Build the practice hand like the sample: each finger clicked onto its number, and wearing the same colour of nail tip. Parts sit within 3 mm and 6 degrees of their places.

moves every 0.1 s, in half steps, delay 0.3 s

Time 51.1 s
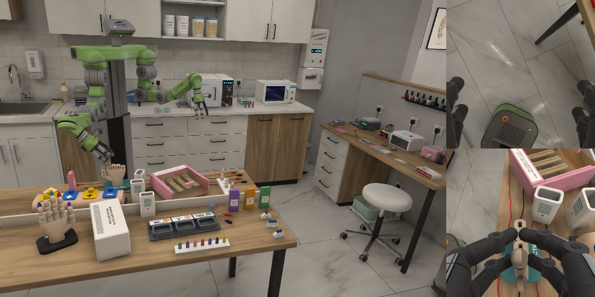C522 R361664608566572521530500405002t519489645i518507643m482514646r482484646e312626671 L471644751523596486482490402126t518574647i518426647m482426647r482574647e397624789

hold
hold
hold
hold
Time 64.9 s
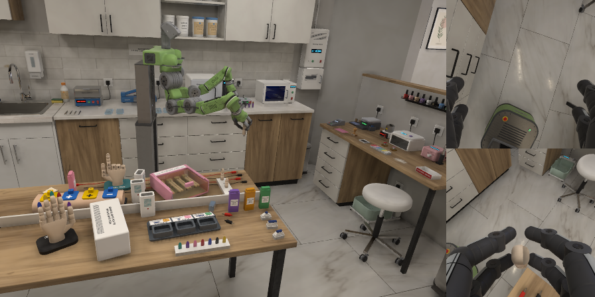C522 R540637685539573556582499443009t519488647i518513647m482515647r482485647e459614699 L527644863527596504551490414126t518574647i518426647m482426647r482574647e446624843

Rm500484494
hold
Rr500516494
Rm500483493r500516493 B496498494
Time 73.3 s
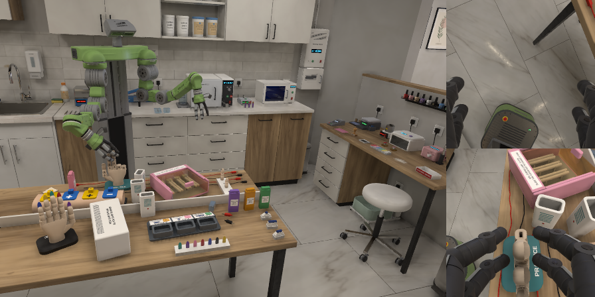C522 R366662610566572521530500405029t519477647i518522647m482522647r482478647e314625673 L471644748522596485479490403126t518574647i518426647m482426647r482574647e399624787

hold
hold
R499468503
R500440504
R505426504
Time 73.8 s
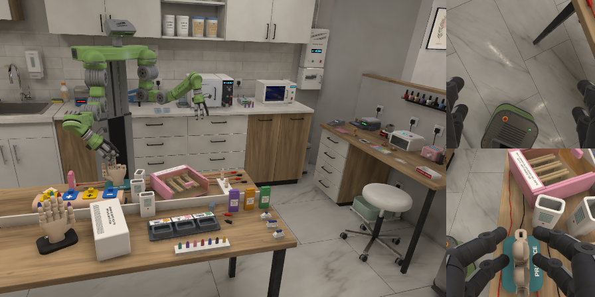C522 R366662610566572521530500405029t519477647i518522647m482522647r482478647e314625673 L471644748522596485479490403126t518574647i518426647m482426647r482574647e399624787

R508434507e507470492
R507456505e505482493
R503482505e504494495
hold
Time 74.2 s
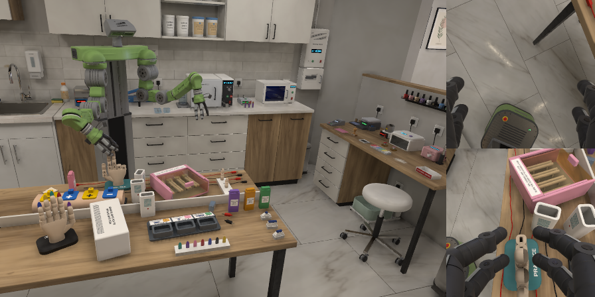C522 R367653610566572521530500405029t519477647i518522647m482522647r482478647e314620673 L471644748522596485479490403126t518574647i518426647m482426647r482574647e399624787

Rt500503500i500496500m500497500r500503500
Rt500505500i500494500m500495500r500505500
Rt500505500m500495500
Rt500505500i500494500m500495500r500505500
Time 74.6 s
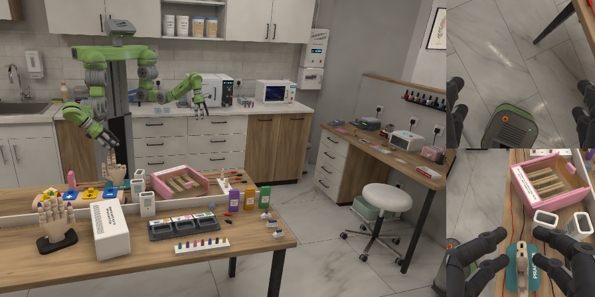C522 R368648611566572521530500405029t519477647i518522647m482522647r482478647e314618672 L471644748522596485479490403126t518574647i518426647m482426647r482574647e399624787

Rt500505500i500494500m500495500r500505500
Rt500505500i500494500m500495500r500505500
Rt500505500i500494500m500495500r500505500
Rt500505500i500494500m500495500r500505500
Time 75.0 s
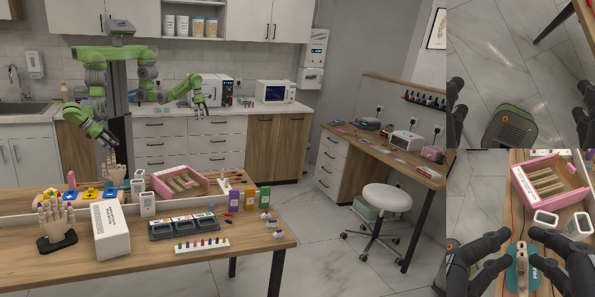C522 R368648611566572521530500405017t519483647i518516647m482517647r482483647e314618672 L471644748522596485479490403126t518574647i518426647m482426647r482574647e399624787

Rt500505500i500494500m500495500r500505500
Rt500505500m500494500r500505500
R499500503t500505500m500494500r500505500
R499506503t500503499i500495498m500497499r500503499
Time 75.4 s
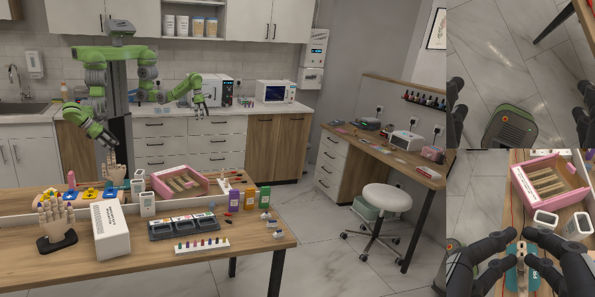C522 R368648610566572521530500405004t519490647i518509647m482511647r482489647e314618672 L471644748522596485479490403126t518574647i518426647m482426647r482574647e399624787

R499516503t500505497i500492496m500494497r500506497
R499522503m500494497r500506497
R499524503t500505498r500506498
R497526504i500491497
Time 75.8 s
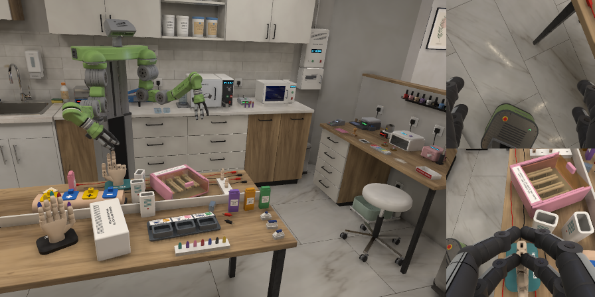C522 R368648610566572521530500405000t519494647i518507648m482506647r482493647e314618672 L471644748522596485479490403126t518574647i518426647m482426647r482574647e399624787

R497530504
R498530501
Ri500492497
R496528502t500504498i500493497
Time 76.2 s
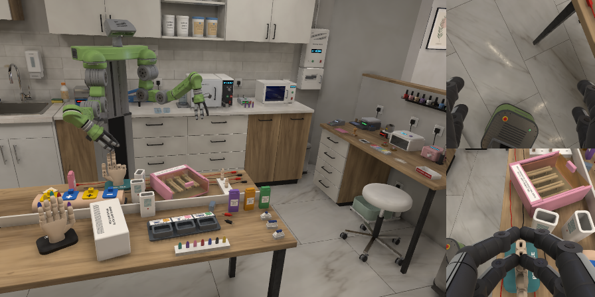C522 R368651611567572520530499405000t519494647i518506647m482504645r482491647e314620672 L471644748522596485479489403126t518574647i518426647m482426647r482574647e399624787

hold
R495524503
R495500503
R495476503504502503500t500504498i500494497
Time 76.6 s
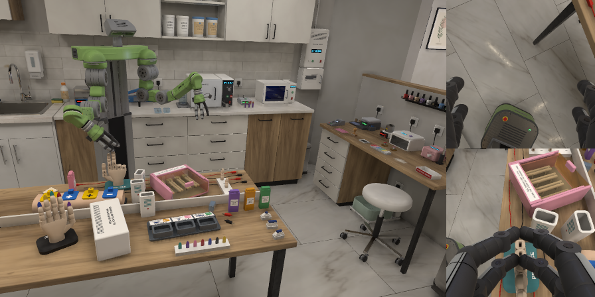C522 R368651610567572520530498405000t519493647i518505647m482505645r482491647e314620672 L471644748522596485479489403126t518574647i518426647m482426647r482574647e399624787

R485464497503514501500t500499499i500500498m500501500r500502498
R469464494500532500500t500489499i500511499m500510500r500492499
R450478491499554498500t500484500i500518500m500516501r500486500
R440490487499570498500i500517501m500515501r500486501
R432498480500578500500
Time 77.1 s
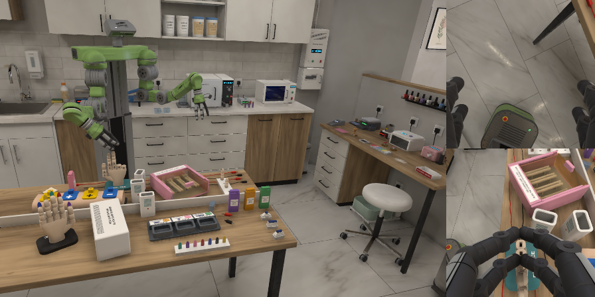C522 R367648609566572519527500404000t519492647i518505647m482506646r482493647e314618673 L472644747522596485479490403126t518574647i518426647m482426647r482574647e399624787

R430502477500584500500i500504500m500504500r500496500
R429506475500586500500
R430506477500586500500
R428504478498586501500i500499500
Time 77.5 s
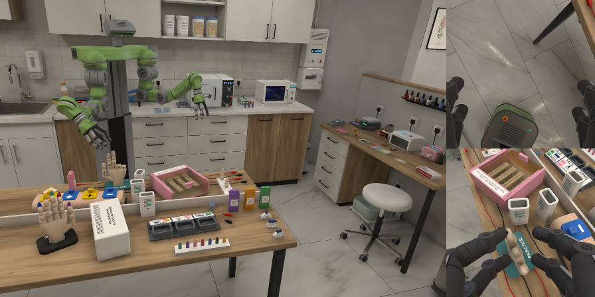C522 R355645605568572487481500402030t519477647i518523647m482521647r482479647e308626686 L471644748522596485479490403126t518574647i518426647m482426647r482574647e399623787

R427504479498586501500t500501500
R428504478498586501500
R429504479500588500500
R429506479500588500500
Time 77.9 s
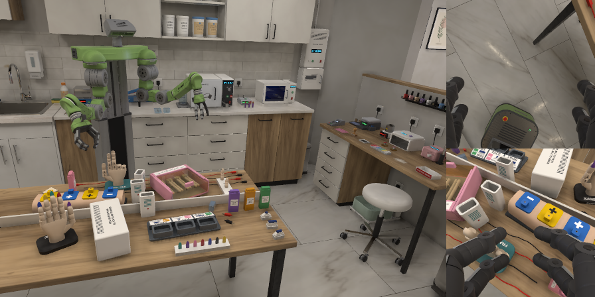C522 R340646599548572450428500430031t519476647i518524647m482523647r482478647e307632701 L471644748522596485479490403126t518574647i518426647m482426647r482574647e399623787

R431506478501586502500
R437504480499580503500
R444504485499570503500
R456504490499554503500
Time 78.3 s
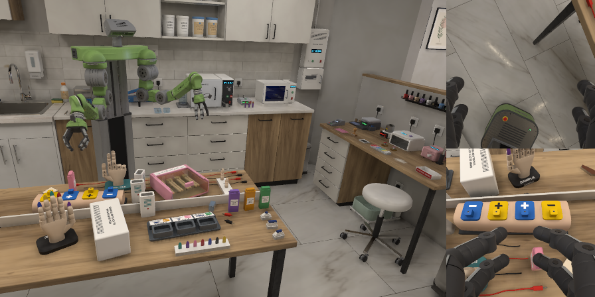C522 R324647594511572432401501485029t519477647i518523647m482523647r482478647e308634706 L471644748522596485479490403126t518574647i518426647m482426647r482574647e399624787

R469502494501538502500
R485500497500520500500
hold
hold
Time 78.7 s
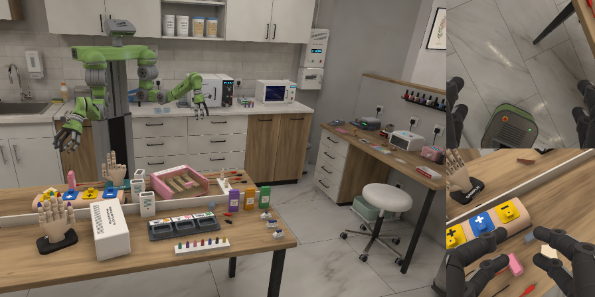C522 R311648590477572434406500533029t519478647i518523647m482523647r482478647e311632701 L471644748522596485479490403126t518574647i518426647m482426647r482574647e399624787

hold
Re503514489 B502501503
Re503518489 Le502498499 B507503511
B515506523
B523510535
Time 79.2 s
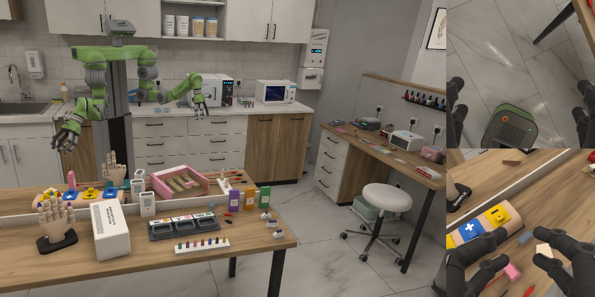C522 R309648590471572437409500542029t519477647i518523647m482523647r482478647e312632699 L471644748522596485479490403126t518574647i518426647m482426647r482574647e399624787

B530514547
B536518557
B542521566
B546523572
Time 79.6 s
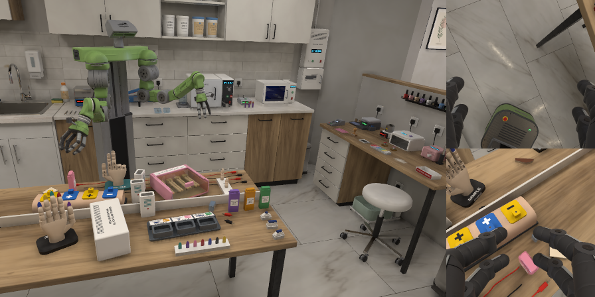C522 R324648588475572435407501536029t519478647i518523647m482523647r482478647e322634696 L477643755524596486485490402126t518574647i518426647m482426647r482574647e404623790

B548524577
B550525581
B551526582
B550526581
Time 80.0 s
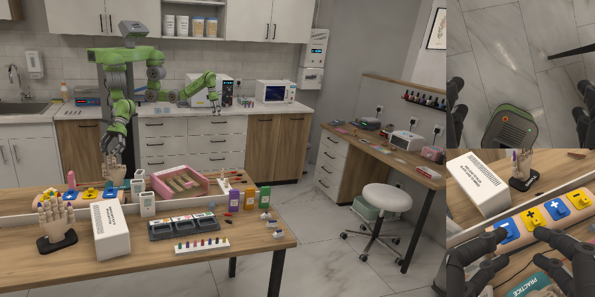C522 R378648588487572432402500519029t519477647i518523647m482523647r482478647e355634695 L498644780525596491503490401126t518574647i518426647m482426647r482574647e418623801

B548525578
B545523573
B542520566
B536517557
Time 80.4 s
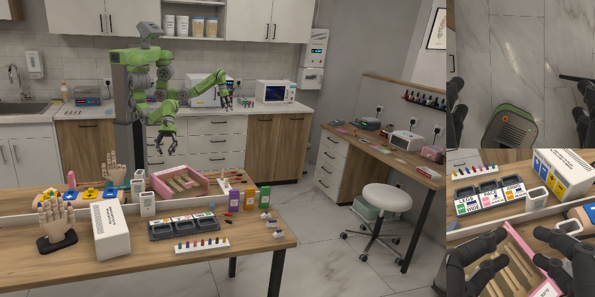C522 R443648602503572431400500496029t519477647i518523647m482523647r482478647e396634701 L515644817527596497526490404126t518574647i518426647m482426647r482574647e432623819

B530514547
B523511536
B515507524
B507503512
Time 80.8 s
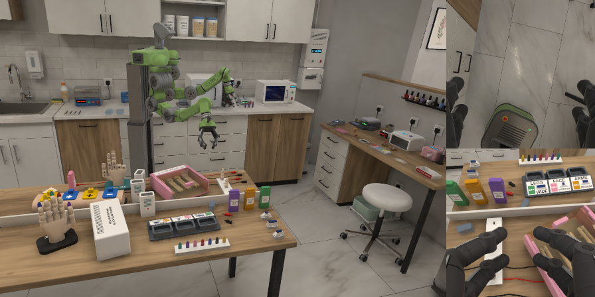C522 R494648626516572432403500477029t519477647i518523647m482523647r482478647e428634713 L523644850527596502544489411126t518574647i518426647m482426647r482574647e441623836

hold
hold
hold
hold
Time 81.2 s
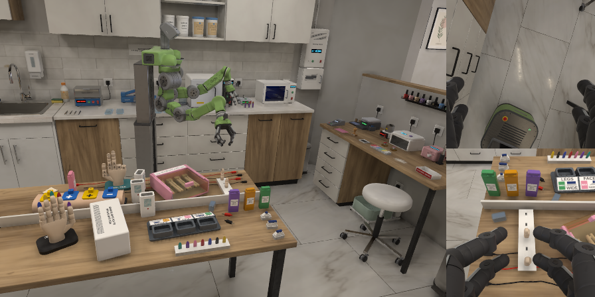C522 R512648638521572434405500469029t519477647i518523647m482523647r482478647e440634720 L525644864526596504551489414126t518574647i518426647m482426647r482574647e443623844

hold
hold
hold
hold
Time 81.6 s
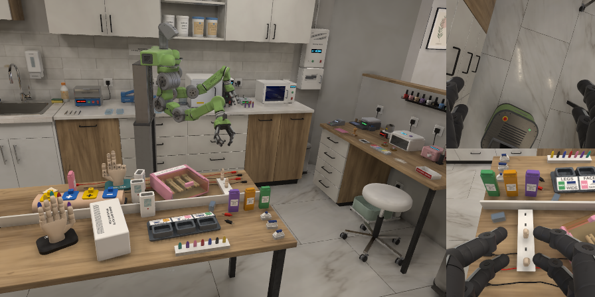C522 R511648637522572434405500469029t519477647i518523647m482523647r482478647e440634719 L524644863527596504551490414126t518574647i518426647m482426647r482574647e444623843

hold
hold
R497518499e491496505
R496540497
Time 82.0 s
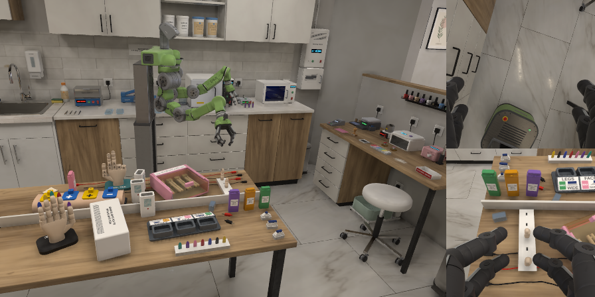C522 R512648638522572434405500469029t519477647i518523647m482523647r482478647e440634720 L524644864526596504551490414126t518574647i518426647m482426647r482574647e444623844

R493564492500502500500
R491578487500504500500
R489586483500504500500
R488588482
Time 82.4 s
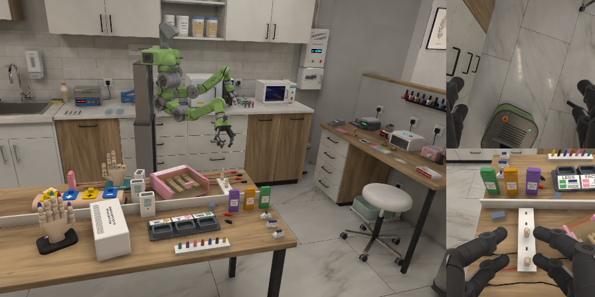C522 R512652637522572434405500469029t519477647i518523647m482523647r482478647e439634720 L524644864527596504551490414126t518574647i518426647m482426647r482574647e444623843

R488592486500502500500
R492590493
R495582498
R497572499
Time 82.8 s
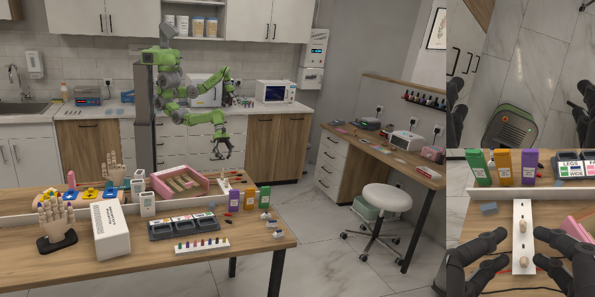C522 R510669634520572434404500471029t519477647i518523647m482523647r482478647e437639721 L524644863527596504551490414126t518574647i518426647m482426647r482574647e444623843

R498554501
R498536501
R498518501
hold
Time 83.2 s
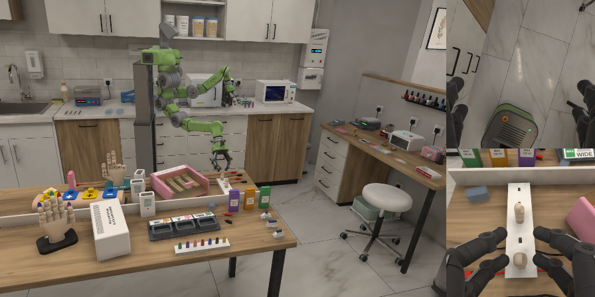C522 R509687632519572433404500472029t519477647i518523647m482523647r482478647e436644721 L524644864527596504551490414126t518574647i518426647m482426647r482574647e444623843

hold
Rt500503500i500496500m500497500r500503500
Rt500505500i500494500m500494500r500505500
Rt500505500i500494500r500505500
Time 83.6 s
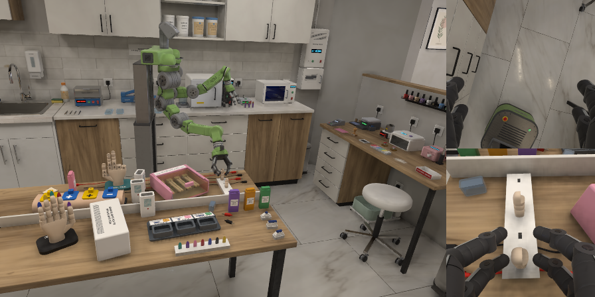C522 R509692632519572433404500472029t519477647i518523647m482523647r482478647e436646721 L524644863527596504551490414126t518574647i518426647m482426647r482574647e444623843

Rt500505500i500494500m500494500r500506500
Rt500505500i500495500m500495500r500506500
Rt500502499i500496498m500496498r500504498
Rt500504498i500492496m500491496r500508496
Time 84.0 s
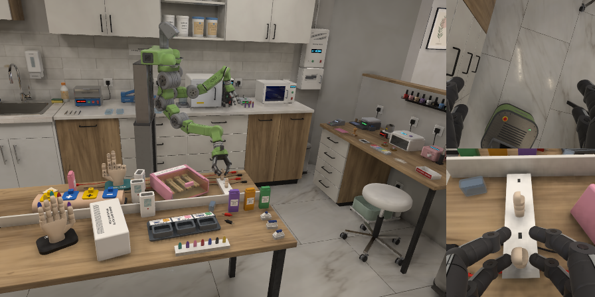C522 R509692633519572433404500472019t519483647i518517647m482517647r482482647e436646721 L524644864527596504551490414126t518574647i518426647m482426647r482574647e444623843

Rt500505498i500492497m500490496r500510496
R498498501i500494498
Rt500502499
hold
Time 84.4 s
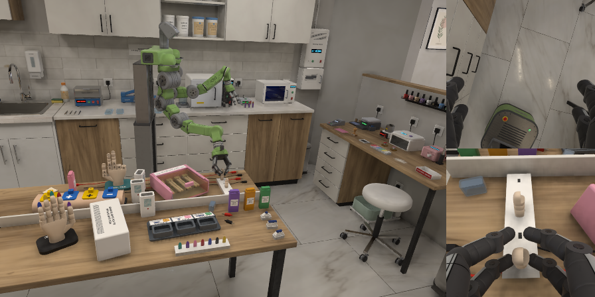C522 R509692633519572433404500472006t519488645i518510644m482515646r482485646e436646721 L524644864527596504551490414126t518574647i518426647m482426647r482574647e444623843

hold
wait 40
R500470504500498500500
R503442510500490500500
R513422532500466500500
